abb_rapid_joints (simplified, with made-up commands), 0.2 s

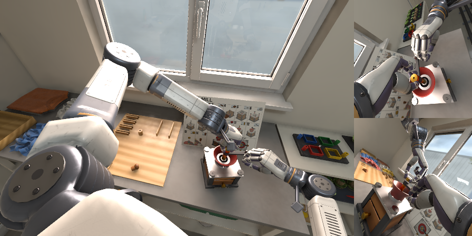R joints 32 7 -28 64 102 -69 -87, 550 66 184, 1 72 -70, 0 70 72, 2, tips 15 38 124, 21 55 126, 4 55 126, -12 56 122, -27 58 109. L joints 97 48 -123 113 49 -38 59, 529 152 216, 0 1 -100, -87 50 1, 17, tips 15 -31 124, 24 -63 125, 6 -63 125, -9 -40 59, -21 -40 53. Torso joints 888. Base. Camera 110 56 754, 53 49 -69, 68 -74 0
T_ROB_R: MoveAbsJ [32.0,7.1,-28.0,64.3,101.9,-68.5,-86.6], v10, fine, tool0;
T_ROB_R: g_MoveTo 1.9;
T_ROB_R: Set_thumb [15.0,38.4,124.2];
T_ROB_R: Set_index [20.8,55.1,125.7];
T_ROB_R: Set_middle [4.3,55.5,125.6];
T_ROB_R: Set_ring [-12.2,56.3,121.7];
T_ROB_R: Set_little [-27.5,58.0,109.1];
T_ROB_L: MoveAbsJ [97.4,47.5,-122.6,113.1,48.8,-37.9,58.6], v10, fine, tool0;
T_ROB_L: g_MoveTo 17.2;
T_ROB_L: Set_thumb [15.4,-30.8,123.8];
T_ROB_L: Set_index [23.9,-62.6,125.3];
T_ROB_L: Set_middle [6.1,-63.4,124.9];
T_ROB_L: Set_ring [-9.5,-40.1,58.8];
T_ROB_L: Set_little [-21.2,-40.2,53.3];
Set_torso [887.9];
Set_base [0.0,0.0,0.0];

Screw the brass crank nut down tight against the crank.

T_ROB_R: MoveAbsJ [32.0,7.1,-28.0,64.2,101.9,-68.6,-86.7], v10, fine, tool0;
T_ROB_R: g_MoveTo 2.2;
T_ROB_R: Set_thumb [15.1,38.1,124.3];
T_ROB_R: Set_index [20.7,55.1,125.7];
T_ROB_R: Set_middle [4.4,55.6,125.7];
T_ROB_R: Set_ring [-12.2,56.9,121.7];
T_ROB_R: Set_little [-27.1,58.4,109.1];
T_ROB_L: MoveAbsJ [103.5,45.7,-131.1,108.7,66.4,-23.3,33.4], v200, fine, tool0;
T_ROB_L: g_MoveTo 2.1;
T_ROB_L: Set_thumb [14.9,-43.3,120.2];
T_ROB_L: Set_index [22.8,-55.1,122.8];
T_ROB_L: Set_middle [6.1,-56.8,122.3];
T_ROB_L: Set_ring [-9.6,-40.6,57.6];
T_ROB_L: Set_little [-21.1,-41.1,51.9];
Set_base [0.0,-0.1,0.0];
